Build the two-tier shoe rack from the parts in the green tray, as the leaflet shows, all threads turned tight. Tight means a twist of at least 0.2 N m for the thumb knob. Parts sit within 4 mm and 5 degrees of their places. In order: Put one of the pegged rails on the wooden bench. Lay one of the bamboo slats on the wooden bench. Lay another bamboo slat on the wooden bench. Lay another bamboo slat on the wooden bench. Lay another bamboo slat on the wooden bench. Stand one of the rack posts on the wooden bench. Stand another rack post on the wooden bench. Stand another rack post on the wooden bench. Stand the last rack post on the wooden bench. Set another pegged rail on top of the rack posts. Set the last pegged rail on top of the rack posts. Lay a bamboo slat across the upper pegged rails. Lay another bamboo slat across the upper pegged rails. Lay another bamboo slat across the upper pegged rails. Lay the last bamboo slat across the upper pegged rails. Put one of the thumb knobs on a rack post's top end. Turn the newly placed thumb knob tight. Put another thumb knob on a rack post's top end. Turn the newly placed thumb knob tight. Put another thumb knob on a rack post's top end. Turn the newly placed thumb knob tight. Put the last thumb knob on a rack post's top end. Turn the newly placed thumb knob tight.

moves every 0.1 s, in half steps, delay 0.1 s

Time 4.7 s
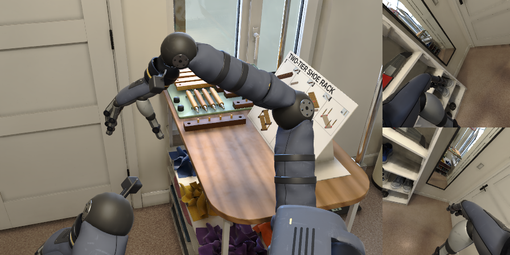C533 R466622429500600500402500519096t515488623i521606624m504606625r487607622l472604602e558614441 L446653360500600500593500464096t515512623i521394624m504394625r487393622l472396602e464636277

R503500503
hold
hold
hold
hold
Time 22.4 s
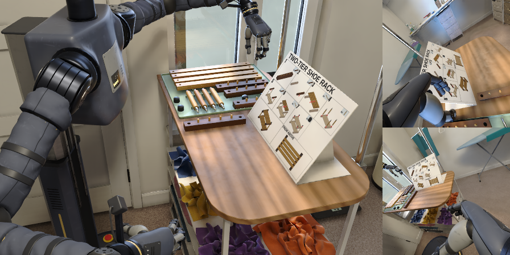C533 R474659393473547584596519520096t515488623i521606624m504606625r487607622l472604602e395647383 L557640586500600499450500587042t515482624i524425625m506424625r490460566l478461559e473605631

R420556546522514500500 L519574572503514499500
R421550546520514499500 L520578568503516499500
R427540544518514498500 L523580563500516500500
R437532540513514499500 L526584549500516500500
R449524536511512500500 L530590527501516498500
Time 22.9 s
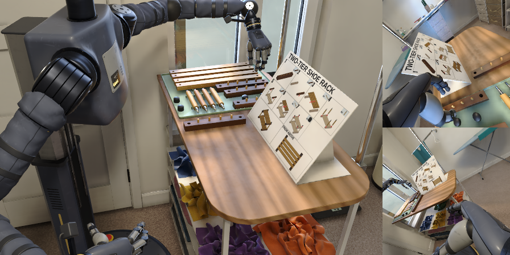C533 R454673405485530594598515510096t515488623i521606624m504606625r487607622l472604602e376655407 L562660605500600499463500593042t515482624i524425625m506424625r490460566l478461559e478611628

R464516527509508499500 L530586501503514499500
R483508510 L526572472502510501500e543526463
R496502500 L519556458502508501500
L511546466501506498500
L504536480
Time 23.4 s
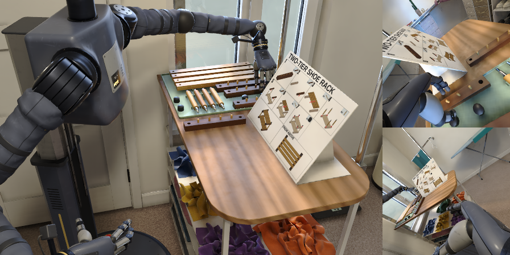C533 R446676411492524597599514505096t515488623i521606624m504606625r487607622l472604602e370655417 L569681603499600500474500597042t515482624i524425625m506424625r490460566l478461559e490619618

L501516492
hold
hold
hold
hold
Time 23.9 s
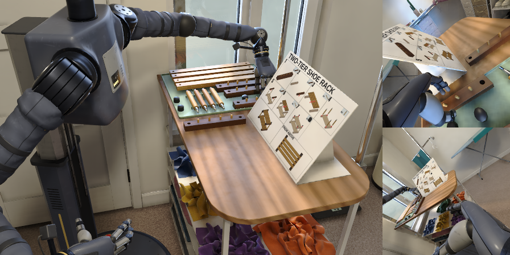C533 R446676411491524597599514505096t515488623i521606624m504606625r487607622l472604602e370655417 L569686601500600499475501597042t515482624i524425625m506424625r490460566l478461559e491621616

L504510495502502501500
L509520493
L507526492
L503528497
L500528500500502500500
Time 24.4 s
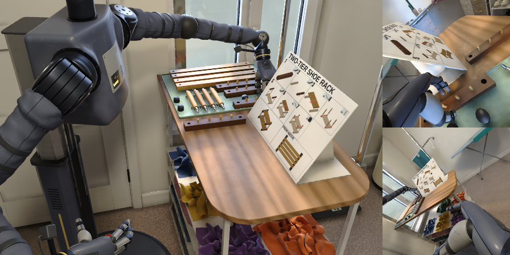C533 R446676411491524597599514505096t515488623i521606624m504606625r487607622l472604602e370655417 L571689600500600500476500597042t515482624i524425625m506424625r490460566l478461559e493623614

L499524502
L500520500
L500516500
L500510500
hold
